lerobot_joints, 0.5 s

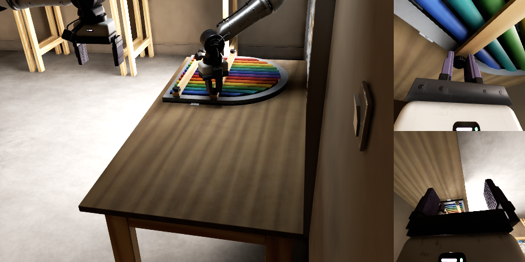R joints 65 7 -85 92 65 -92 84, 442 74 298, 0 0 -100, 0 -100 0, 94. L joints -27 57 -49 120 11 -60 97, 81 301 58, 0 0 -100, -55 84 0, 25. Torso joints 620. Base. Camera 1387 594 669, -83 -23 -50, -24 97 -6
{"right_j1.pos": 64.9, "right_j2.pos": 6.8, "right_j3.pos": -85.4, "right_j4.pos": 92.4, "right_j5.pos": 65.2, "right_j6.pos": -92.3, "right_j7.pos": 84.2, "right_grip.pos": 100, "left_j1.pos": -26.7, "left_j2.pos": 57.3, "left_j3.pos": -48.8, "left_j4.pos": 120.4, "left_j5.pos": 10.5, "left_j6.pos": -60.1, "left_j7.pos": 96.6, "left_grip.pos": 26, "t1.pos": 619.9, "forward.pos": 0.0, "left.pos": 0.0, "turn_left.pos": 0.0}

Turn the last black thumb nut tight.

{"right_j1.pos": 64.9, "right_j2.pos": 6.8, "right_j3.pos": -85.4, "right_j4.pos": 92.4, "right_j5.pos": 65.2, "right_j6.pos": -92.3, "right_j7.pos": 84.1, "right_grip.pos": 100, "left_j1.pos": -13.0, "left_j2.pos": 61.8, "left_j3.pos": -66.6, "left_j4.pos": 120.3, "left_j5.pos": 9.1, "left_j6.pos": -58.5, "left_j7.pos": 44.3, "left_grip.pos": 16, "t1.pos": 619.8, "forward.pos": 0.0, "left.pos": 0.0, "turn_left.pos": 0.0}
